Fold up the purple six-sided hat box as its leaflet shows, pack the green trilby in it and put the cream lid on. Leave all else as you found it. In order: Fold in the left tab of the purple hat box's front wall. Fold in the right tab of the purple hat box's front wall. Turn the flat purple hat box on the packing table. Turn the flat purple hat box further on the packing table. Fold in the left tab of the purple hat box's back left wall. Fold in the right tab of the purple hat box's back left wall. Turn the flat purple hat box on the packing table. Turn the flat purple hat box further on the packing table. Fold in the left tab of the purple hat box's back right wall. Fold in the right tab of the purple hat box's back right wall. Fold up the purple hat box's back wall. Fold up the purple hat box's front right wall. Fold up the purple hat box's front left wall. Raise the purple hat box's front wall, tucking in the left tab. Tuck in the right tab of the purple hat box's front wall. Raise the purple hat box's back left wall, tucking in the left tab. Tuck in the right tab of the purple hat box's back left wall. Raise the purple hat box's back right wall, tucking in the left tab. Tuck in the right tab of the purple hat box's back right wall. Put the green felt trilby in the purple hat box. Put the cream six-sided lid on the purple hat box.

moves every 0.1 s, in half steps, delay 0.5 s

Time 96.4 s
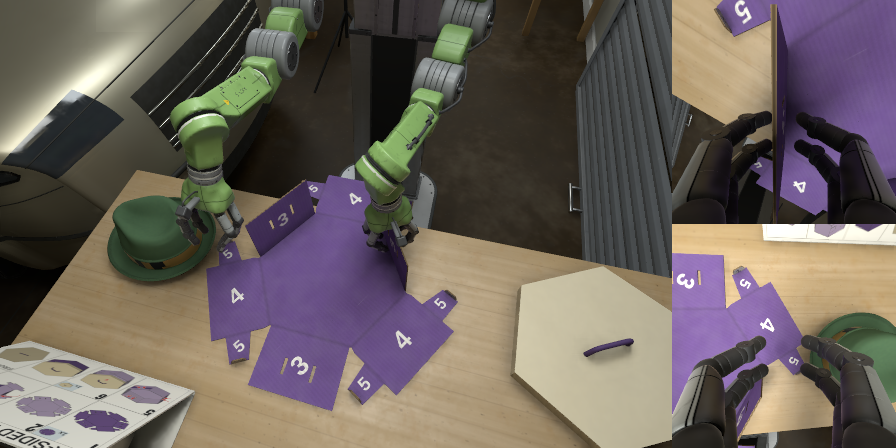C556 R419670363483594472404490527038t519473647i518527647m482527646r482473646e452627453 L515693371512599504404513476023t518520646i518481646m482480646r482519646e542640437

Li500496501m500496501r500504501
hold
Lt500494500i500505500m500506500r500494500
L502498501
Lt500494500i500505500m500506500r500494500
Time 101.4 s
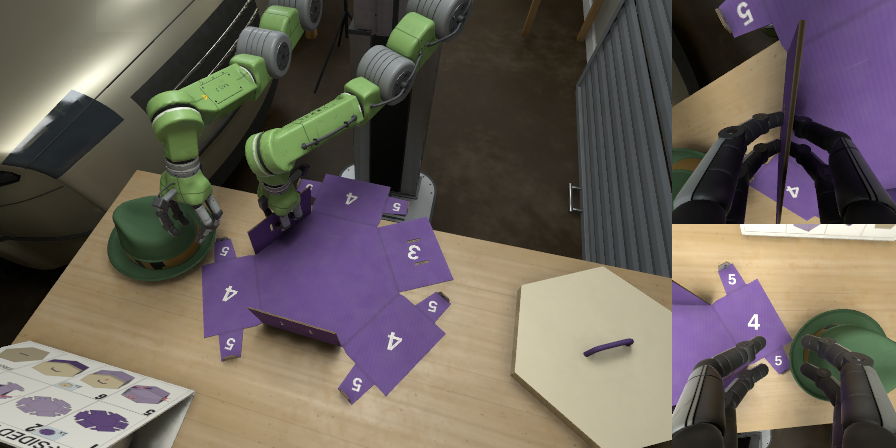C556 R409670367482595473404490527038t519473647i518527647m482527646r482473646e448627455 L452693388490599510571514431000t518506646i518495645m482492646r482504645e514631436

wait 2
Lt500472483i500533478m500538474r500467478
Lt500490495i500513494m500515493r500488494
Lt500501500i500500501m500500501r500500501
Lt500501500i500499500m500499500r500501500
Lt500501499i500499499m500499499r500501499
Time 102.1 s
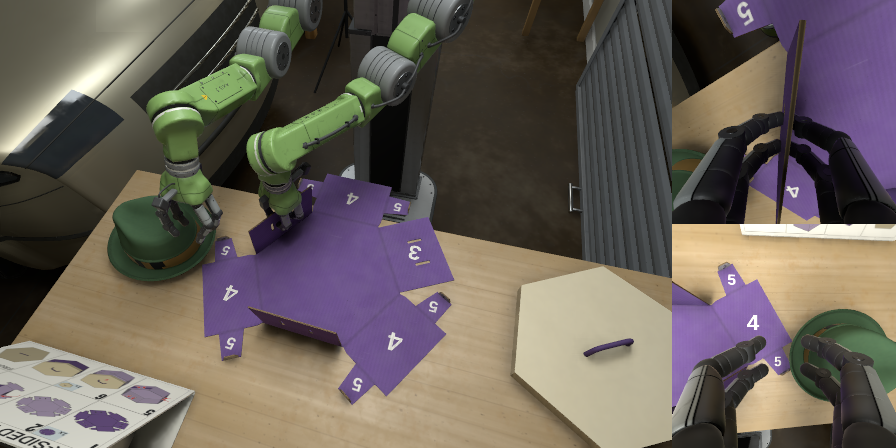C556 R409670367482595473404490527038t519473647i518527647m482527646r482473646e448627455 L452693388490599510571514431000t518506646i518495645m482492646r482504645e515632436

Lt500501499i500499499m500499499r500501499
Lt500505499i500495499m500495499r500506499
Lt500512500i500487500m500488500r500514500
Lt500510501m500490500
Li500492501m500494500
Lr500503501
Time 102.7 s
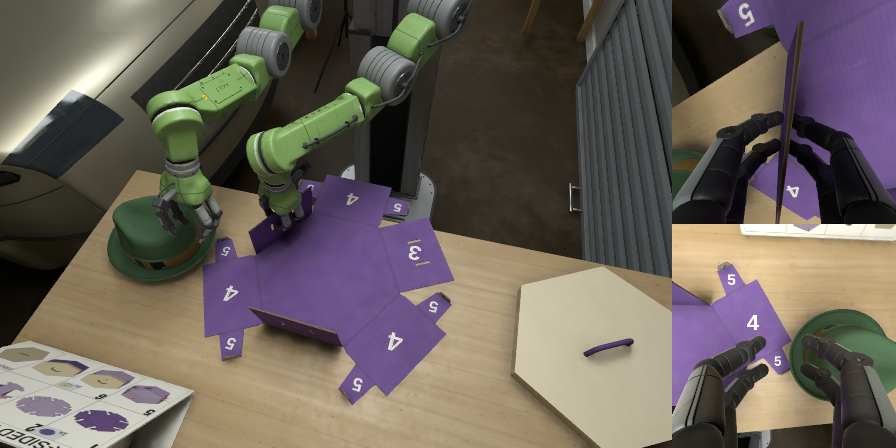C556 R409670367482595473404490527038t519473647i518527647m482527646r482473646e448627455 L452693388490599510571514431001t518509647i518492646m482490647r482507646e514632436

hold
L502490501t500503500i500497500m500497500r500503500
L502452501t500506500i500494500m500494500r500506500
L503412503
L509404510498504501500
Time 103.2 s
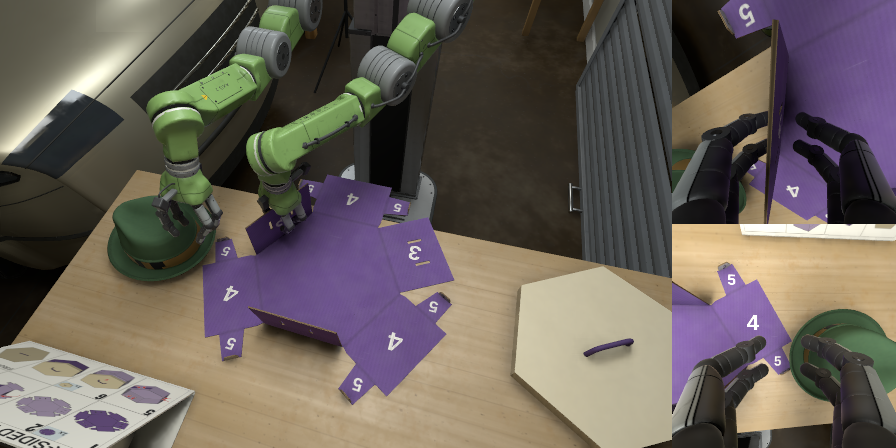C556 R409670367482595473404490527038t519473647i518527647m482527646r482473646e448627455 L452693388490599510571514431024t518520647i518480646m482479646r482520646e514632436

L516420518498510499500
L525452530495522495500i500499500
L535480542492532494500
L541498551491536492500
L542500552490536493500
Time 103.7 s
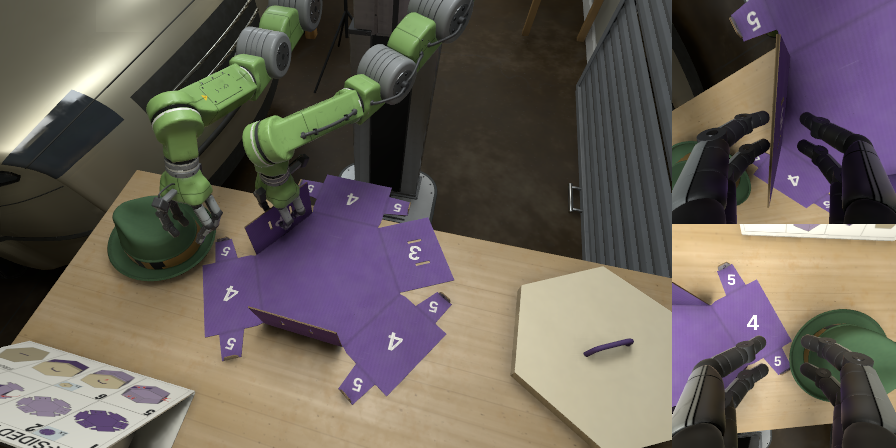C556 R409670367482595473404490527038t519473647i518527647m482527646r482473646e448627455 L452684388490599510571514431035t518526647i518475646m482475646r482525647e514630436

L543500550490536493500
L543500548491538492500
L546500543491538492500
R508498498 L548500538491538492500
R542498480 L553502533492538494500
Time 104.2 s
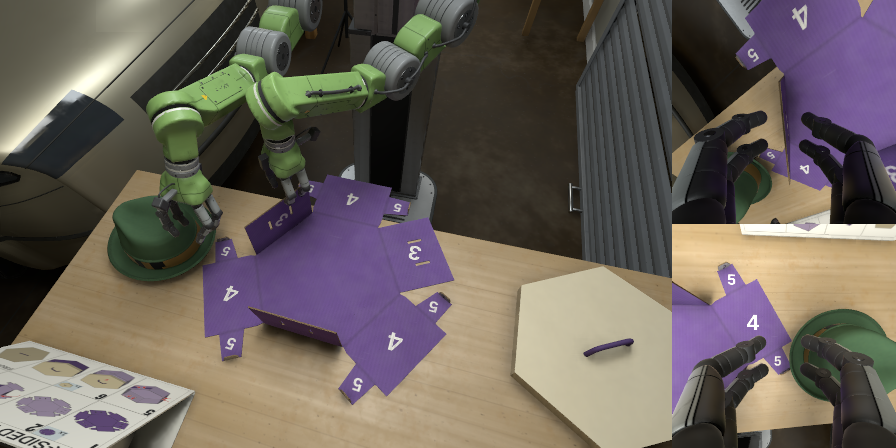C556 R409670367482595473404490527038t519473647i518527647m482527646r482473646e448627455 L459672396494600505556507417037t518527647i518473646m482473646r482527647e518634442

R578496461 L560502527495538495500
R597496454 L569500522497538497500
R599500453 L573500517499538498500
R595506454 L577500509501538498500
R582516460 L578500503501538498500
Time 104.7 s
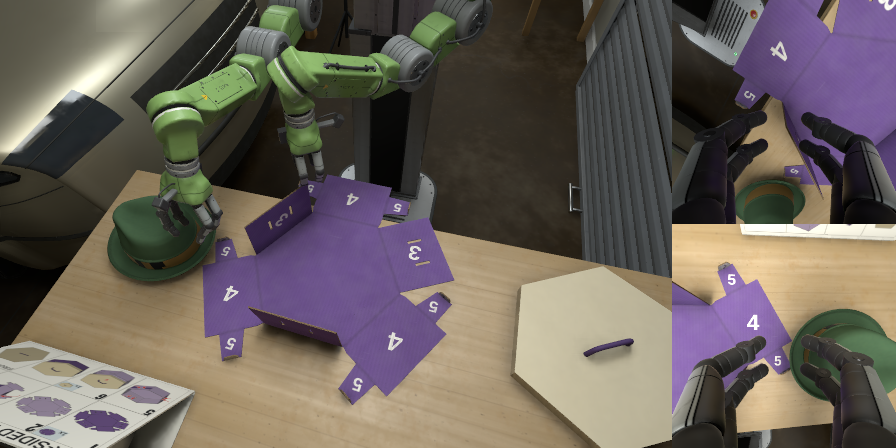C556 R410670367482595473404490527038t519473647i518527647m482527646r482473646e448627455 L470672408499600496525496403037t518527647i518473646m482473646r482527647e527638455

R553546474 L577502501501540498500
R524578491 L577504501499540498500
R506598500 L575508499499538498500
R499606502 L572512496499538498500
R499606502 L572524490498534501500e542492530
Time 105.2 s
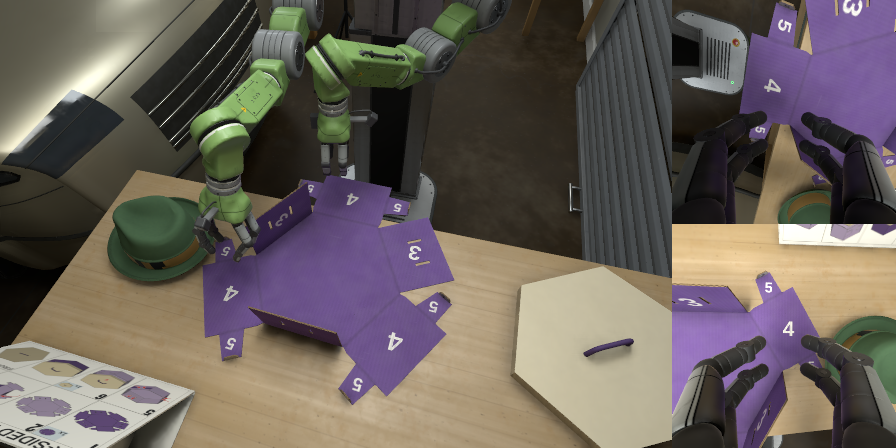C556 R433671355482595473404490527038t519473647i518527647m482527646r482473646e458624447 L487672412499600493491492401037t518527647i518473646m482473646r482527647e542640464

R499604502e498510499 L575538485495530504500e542502538
R499578504e497506490 L575554479491524507500e523504523
R499550504 L575566472488522508500
R499522502 L573572471486522510500
L570578470486520510500
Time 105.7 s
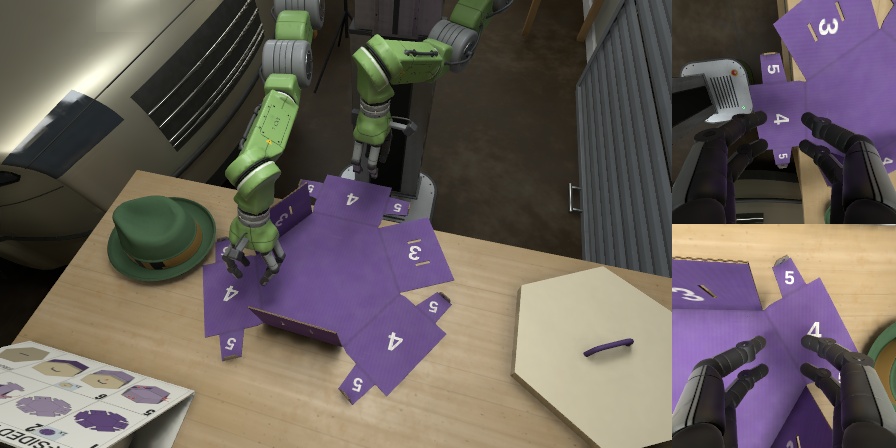C556 R440691351482595473404490527038t519473647i518527647m482527646r482473646e462629445 L507674412496600493456492410037t518527647i518473646m482473646r482527647e555640471

L567580466486520508500
Rr500497502 L563574465486520508500
Re500500500 L540546478e502528508
Rr500496502 L515516494496504501500
hold
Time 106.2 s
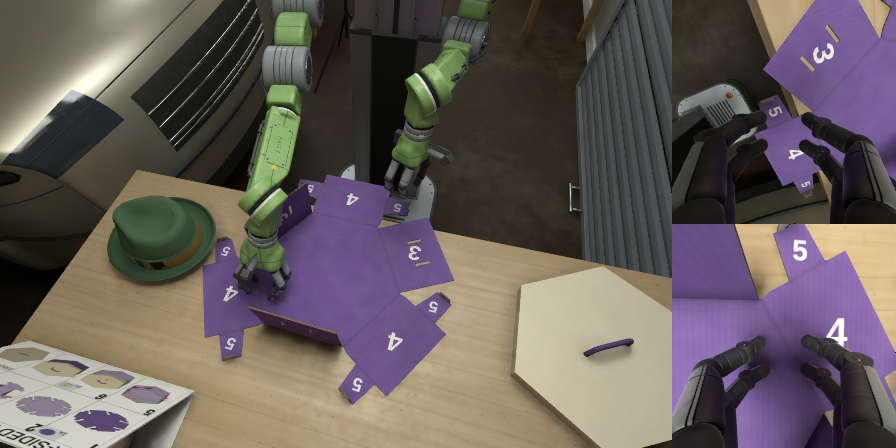C556 R441708351482594473404490527038t519473647i518527647m482527646r482475645e461630443 L527689405488598488437483424038t518527647i518473646m482473646r482527647e564644482

Rr500495502
hold
Rr500495503
Rr500494503 L498500501
L496502499
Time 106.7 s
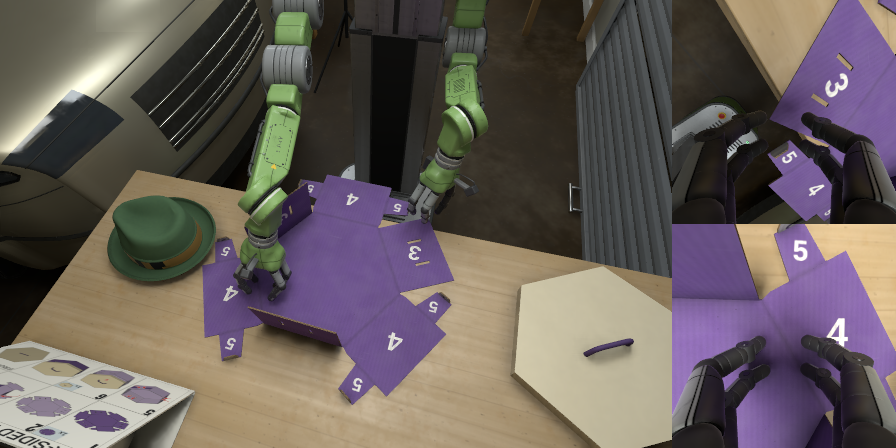C556 R441708351483594472404490527038t519473647i518527647m482527646r482475646e461630443 L539703398479596482429473435038t518527647i518473646m482473646r482527647e565651485

hold
Rr500493502
hold
hold
Rr500492502 L499516502497500503500
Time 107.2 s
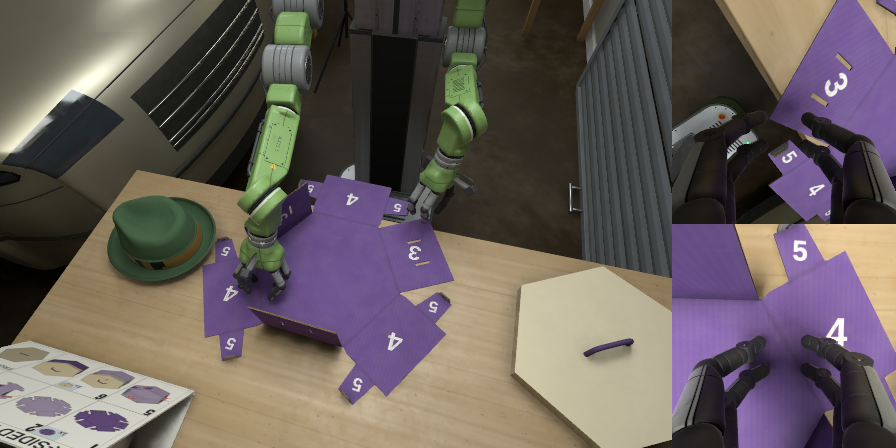C556 R441708351483594472404490527038t519473647i518527647m482527646r482475646e461630442 L539703398480596482429473435038t518527647i518473646m482473646r482527647e565651485

L501534502494498508500
L501542502490498509500
Rr500492502 L498538501490500509500
Rr500491502 L483524492
L468502482
L469470486500506500500
Rr500491502 L480440495500512500500
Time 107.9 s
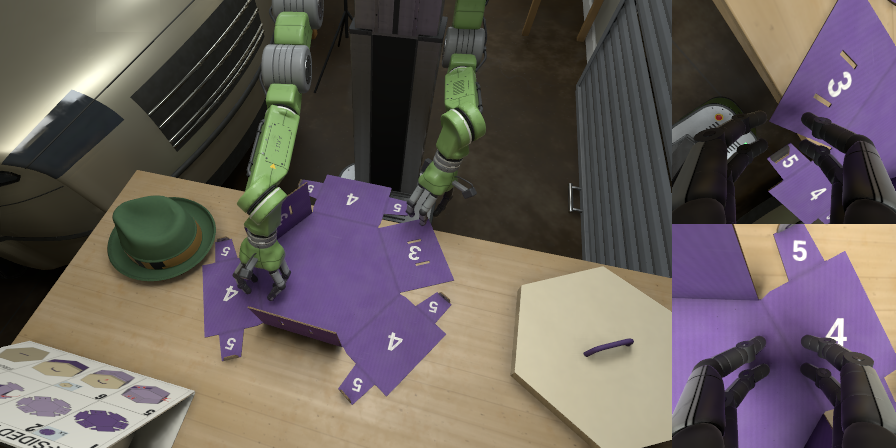C556 R440708351483595472404490527038t519473647i518527647m482527646r482474646e461630442 L538707398478595480430470435038t518527647i518473646m482473646r482527647e566653487

L482430501500524500500
R498510507r500490503e500502500 L478434502501532498500e493492469
Re501504502 L468438499503538497500i500502500
L461442494503538495500i500503500
Rr500490502 L454448490502538493500i500504500
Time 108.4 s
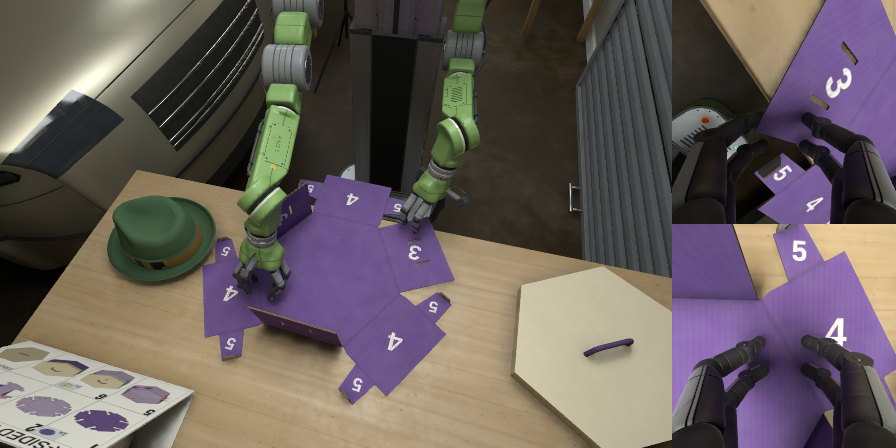C556 R440708351483595472404490527038t519473647i518527647m482527646r482474646e461630442 L534710396473593476430464438038t518527647i518472647m482473646r482527647e566655486

L447454488504536493500
L441460482504526493500i500505499
Rr500490502 L439468476504516491500i500505499
L435478471504510491500
L432484465502506491500i500505499
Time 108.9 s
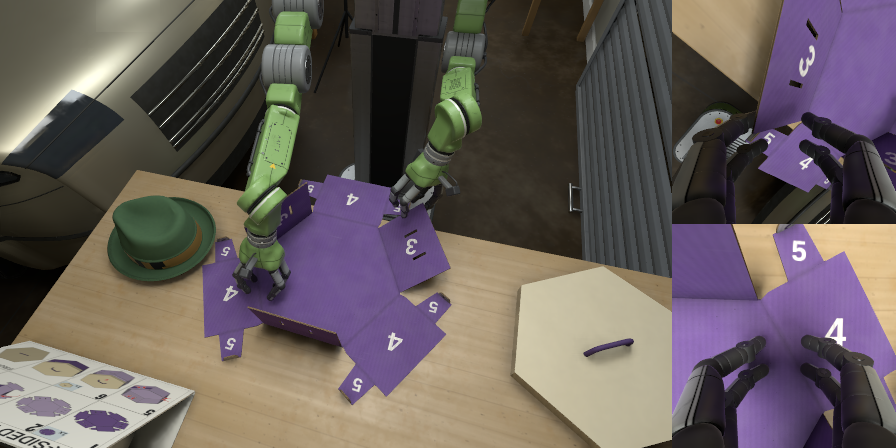C556 R440707351483594472404490527038t519473647i518527647m482527646r482474647e461630443 L527693395470594485415467459040t518527647i518470647m482473646r482527647e564651478

Rr500489502 L432494465500504492500
L432504467500502494500i500504499
L433514469500500494500
L435522471500500494500
L440534473501500496500i500502499
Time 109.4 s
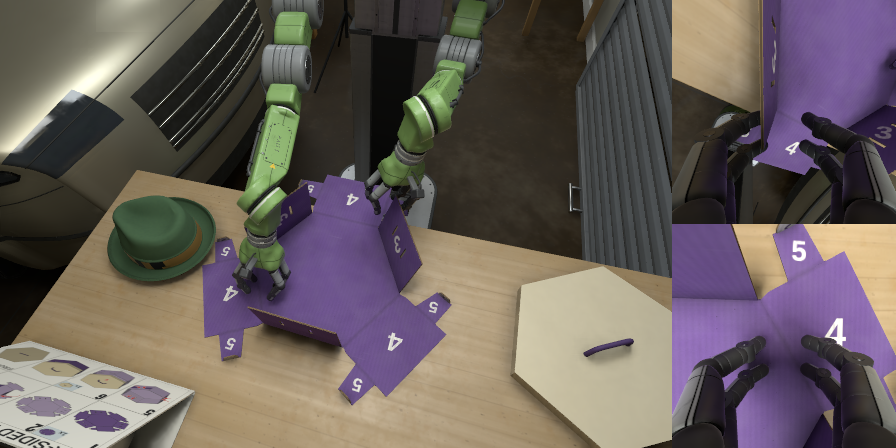C556 R440707351483594472404490527038t519473647i518527647m482527646r482473646e461630443 L511684390476597494406475477038t518527647i518472647m482473646r482527647e556644462

L446542478499500496500
L451552483i500501500
Rr500490503 L456558485499500498500
L465564487i500500501
L472564489
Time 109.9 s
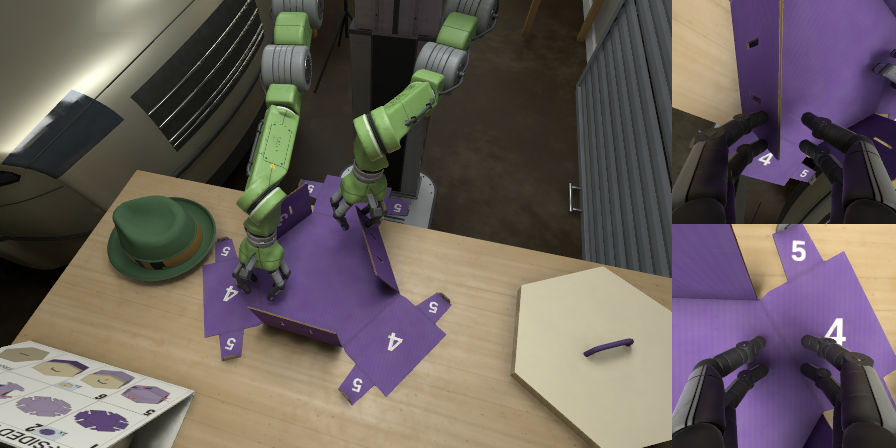C556 R440707351483594472404490527038t519473647i518527647m482527646r482473646e461630443 L494686381484599497404483478036t518527647i518475646m482473646r482527647e543639448

L486544496i500499500
R500510506 L500512500
R500500506 L516474504
R502488506 L529440506
R504478505 L544428508i500498501
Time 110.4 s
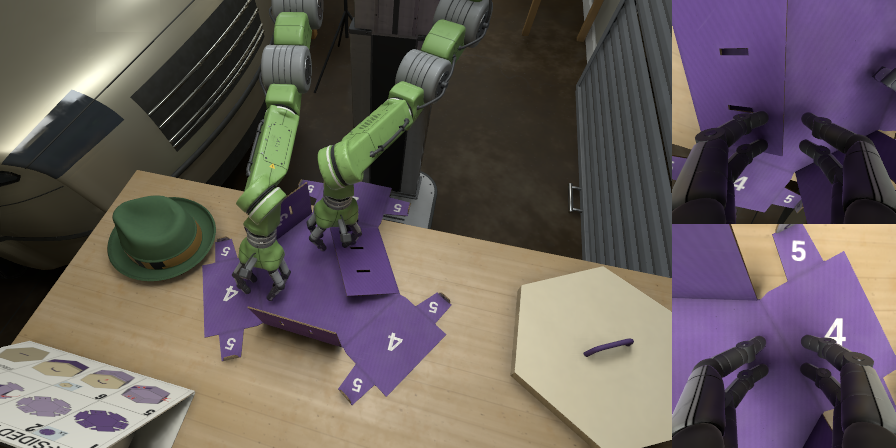C556 R440707351483594472404490527038t519473647i518527647m482527646r482473646e461630443 L481700376488599498403487478036t518527647i518475646m482473646r482527647e534638440

R509474508r500499500 L557432511501500498500
R524478520r500507498 L566442512502500493500
R544488531r500508498 L572454511502500491500
R554494535r500507498 L580470510503500489500
R555496534 L585484505506500484500t500497500i500504500m500502501r500497500
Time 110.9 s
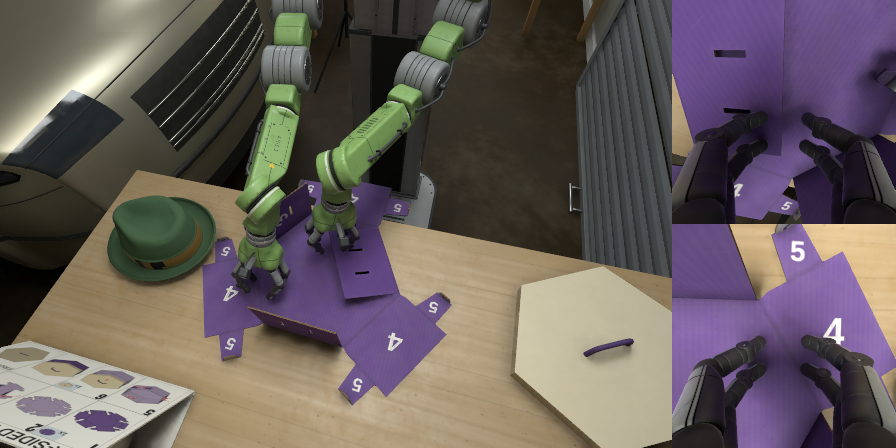C556 R440707351483595473404490527038t519473647i518527647m482527646r482467649e461631443 L481699376487599497403486478036t518527647i518474646m482473646r482527647e534639441

R555498534e525528530 L574506489507500479500t500495500i500506500m500504501r500495500
R557498534 L556528471506500477500t500495500i500506500m500505500r500495500
R555500534 L548540463506498476500t500495500i500506500m500506500r500495500
R551498531 L543536463504500476500t500495499i500507498m500508498r500494499
R533500522 L527520480502500485500t500485494i500522491m500522492r500479492
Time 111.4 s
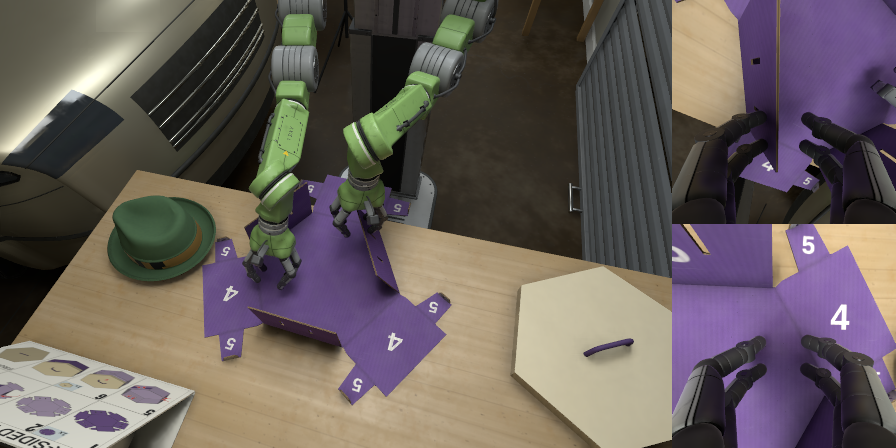C556 R448702356482594472404490527038t519473647i518527647m482527646r482471647e465635450 L498685378492600497403491478038t518527647i518473647m482473646r482527647e542636445

L512506497t501500500i500500499m500501500r500499500
L503500503t500504502i500494502
Li500489504r500510504
R499498502 Li500495502
Lt500501500
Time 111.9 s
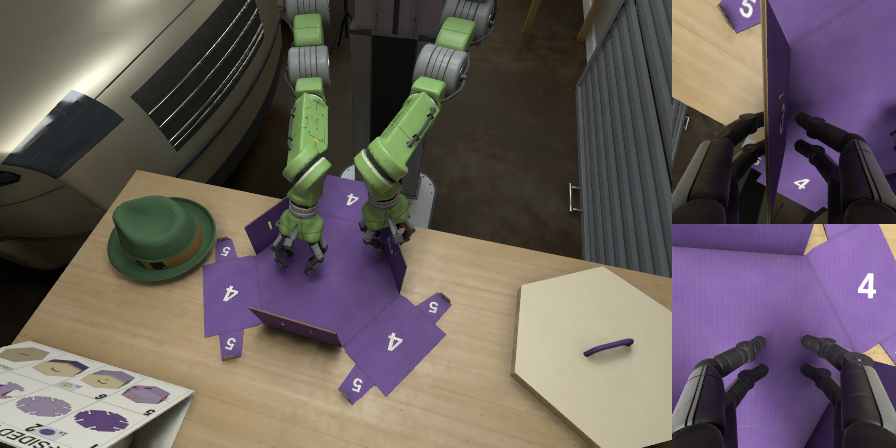C556 R463702365482594472404490527038t519473647i518527647m482527646r482473647e472642460 L514692371511599503403512478022t518519647i518481647m482480647r482520646e542633438

Lt500494500i500504500m500505500r500495500
L501498502t500494500i500505500m500505500
Lt500494500i500505500m500505500r500494500
L498498501t500494500i500505500m500505500r500495500
L498498501500502500500t500495500i500505500m500505500r500495500
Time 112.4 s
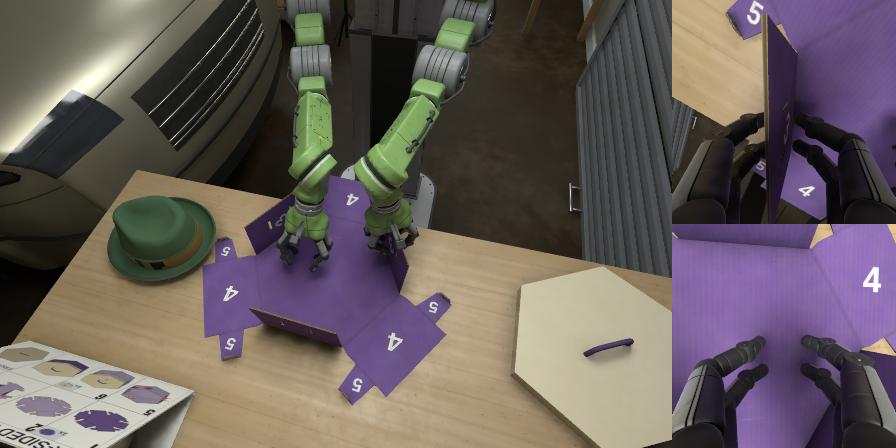C556 R464702366482594473404490527038t519473647i518527647m482527646r482473647e472642460 L515693370514599503403514478021t518519647i518481646m482482646r482519647e542633438

Lt500494500i500505500m500505500r500494500
L503498497500504500500t500495500i500505500m500505500r500494500
L507498488500512500500t500498500i500505500m500501500r500494500
L509498474500522500500t500493497i500510496m500510496r500491496
L510500464500530500500t500480488i500528483m500529483r500473483
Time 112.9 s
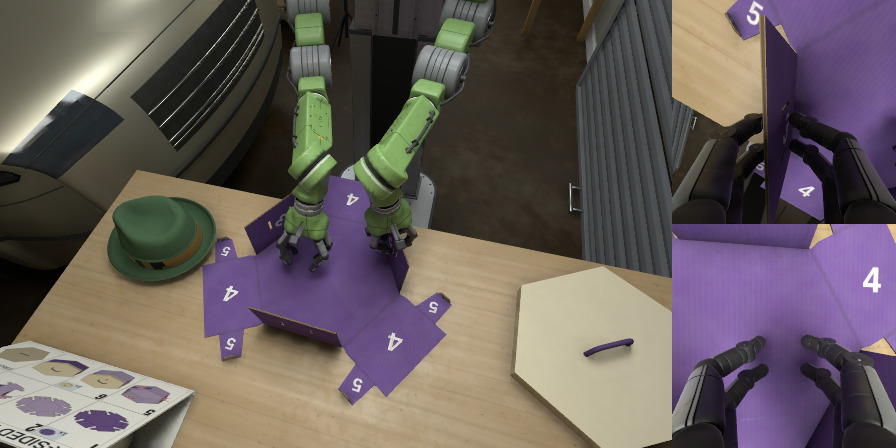C556 R464702366482594473404490527038t519473647i518527647m482527646r482473647e472642460 L515693370514599503403514478009t518511647i518486647m482487647r482513647e542633437

L508498456498536501500t500470478i500543466m500542468r500459466
L506498455498538501500t500468476i500546461m500543464r500455461
L504498455498538501500r500456463
L500496456498538501500t500470478i500545462
L497496459498538501500m500542465
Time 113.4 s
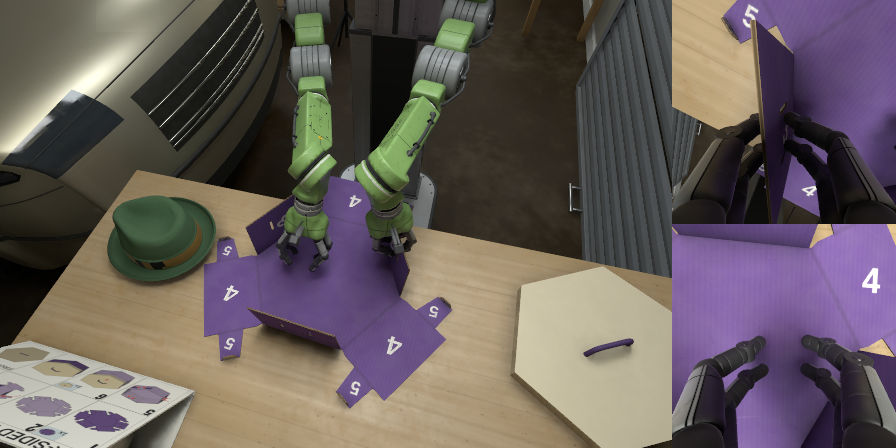C556 R464702366482594473404490527038t519473647i518527647m482527646r482473647e472642460 L516693367514599502402514487000t518506647i518490648m482491647r482507647e541632435

L492496459498538501500
L491498463498534501500
L492498471498528501500
L494498485500518500500
L499496496
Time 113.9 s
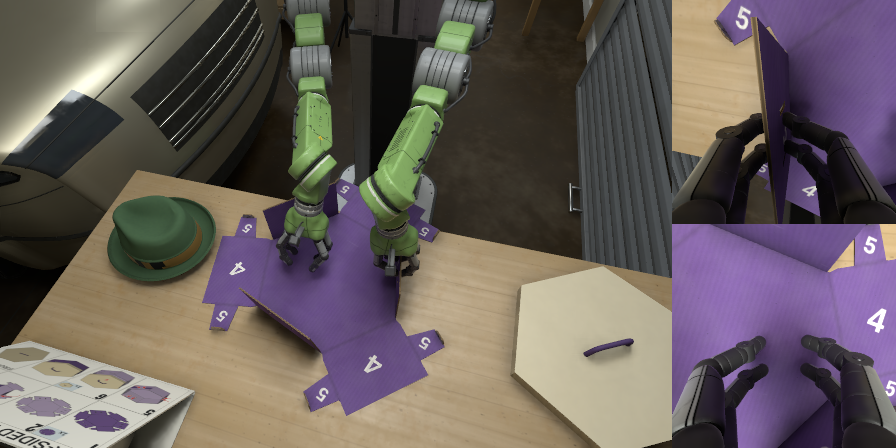C556 R464702366482594473404490527038t519473647i518527647m482527646r482473647e472642460 L518693354514599498403514520000t518503645i518491646m482494645r482506646e540627427

L501496502498502501500
hold
hold
Lt500484491i500527485m500525486r500475485
Lt500501500i500501500m500501500r500499500
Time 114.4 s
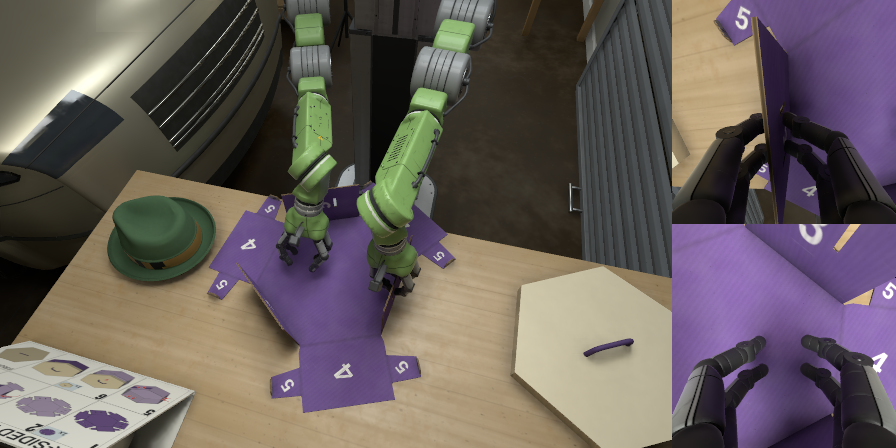C556 R464702365482594473404490527038t519473647i518527647m482527646r482473647e472642460 L516693345513599494412514545000t518503645i518491646m482494645r482506646e538621420

Li500499500m500499500r500501500
Lt500501500i500499500m500499500
Lt500501499i500499499m500499499r500501499
Lt500502499i500498499m500498499r500501499
Lt500510500i500492499m500491500r500508500
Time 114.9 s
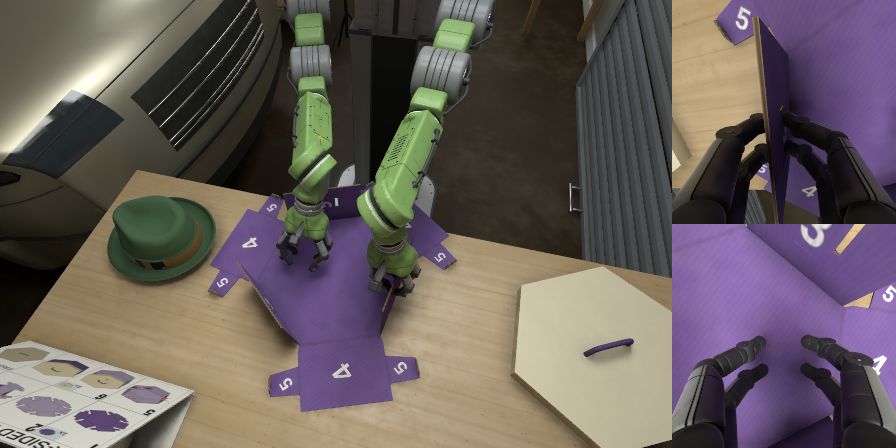C556 R464702366482594473404490527038t519473647i518527647m482527646r482473647e472642460 L516693345512599493412514546000t518504645i518491646m482494646r482506646e538621420

Lt500513501i500489500m500487500r500512500
Lt500511501i500492501m500491501
Lr500506501
hold
Lm500499500
R510508499 L501474504t500506500i500495500m500494500r500506500
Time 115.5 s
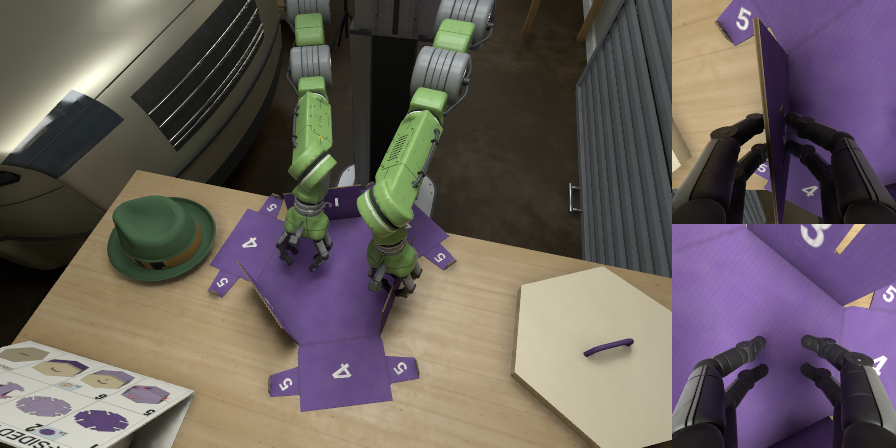C556 R464702366482594473404490527038t519473647i518527647m482527646r482473647e472642460 L515693345512599493412514546007t518510645i518486646m482489646r482511646e538622420

R526524495 L501430504t500511500i500489500m500489500r500511500
R528532496e507498490 L504404507501498502500t500516500i500485499m500484500r500516499e505474503
R516528499e505500490 L513412515501492504500t500516500i500484500m500484500r500516500
R505520503e502504493 L525440530502482506500i500489500
Re499504496 L540472545503472510500r500506500
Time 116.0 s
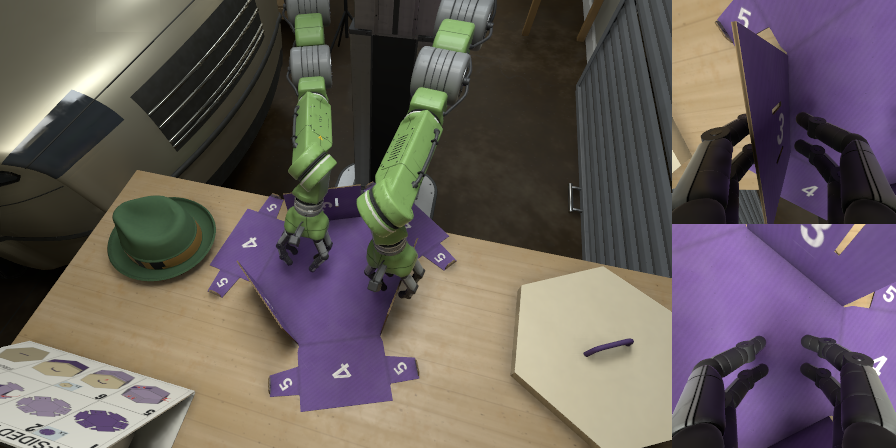C556 R464702366482595473404490527038t519473647i518527647m482527646r482473647e472642460 L515693345512599493412514546026t518521646i518479647m482479647r482521647e538622420

Rr500497502 L549494555505466511500m500497500
L551500556506464513500
Rr500496502 L551502556506464513500
Rr500495502 L551502556504464513500
L547504555504464513500
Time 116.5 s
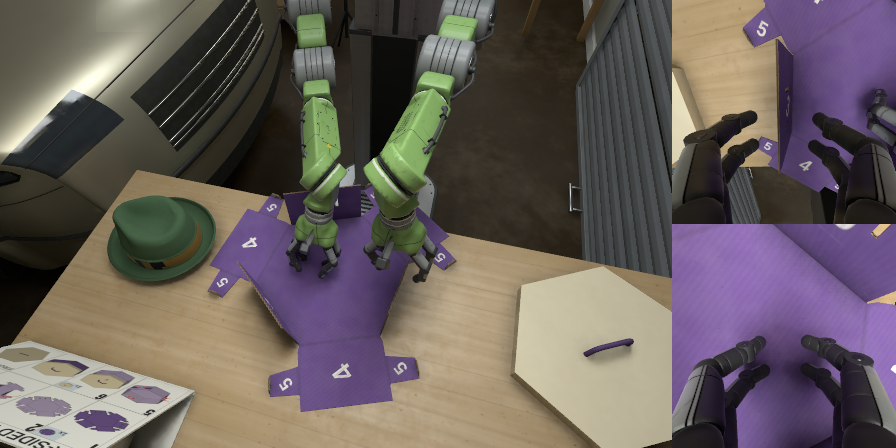C556 R469708364482594473404490527038t519473647i518527647m482527646r482475645e474642459 L518674348510599493409512540064t518541646i518460647m482461647r482540647e541618424

Rr500494503 L543510554506462513500
Rr500494503 L535520557506462513500
Rr500493503 L529530558503464512500
L519542561499464513500
L512554563497464511500
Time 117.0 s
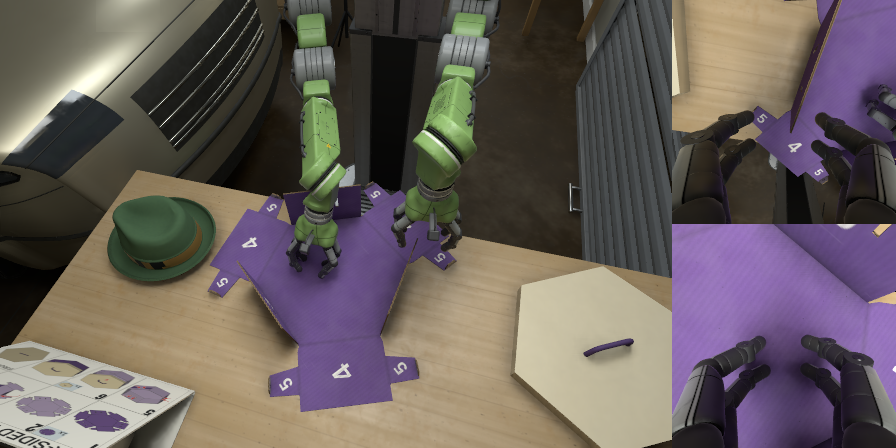C556 R469708364483595472404491527038t519473647i518527647m482527646r482476645e474643458 L531673362498600497401499510067t518542646i518459647m482458647r482542647e552626437

Rr500492503 L502566566497464511500
L495572564497464511500
Rr500491503 L493576562496464514500
L493574562496464514500
Rr500491503 L493558550496472509500
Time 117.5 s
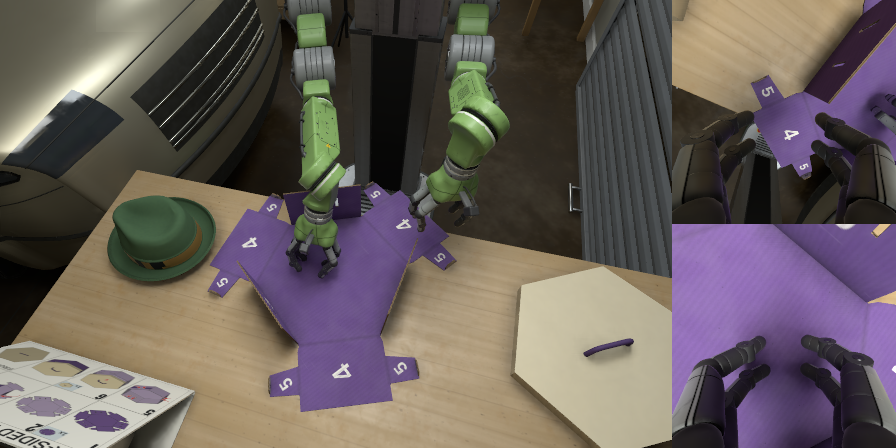C556 R469708364483595472404491527038t519473647i518527647m482527646r482475646e474643458 L540679377487599495404486477067t518542646i518459647m482458647r482542647e560637453

Rr500490503 L497528526
hold
hold
Rr500489502 L498500501
L498510501499500502500
